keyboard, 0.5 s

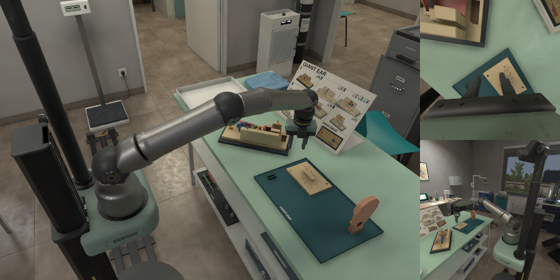R 336 798 941, 0 100 4, 99 0 -10, 42. Base. Camera 920, -1 63 78, 100 2 0

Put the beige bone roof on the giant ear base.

> d40 f39 s62 k2 q25 l1
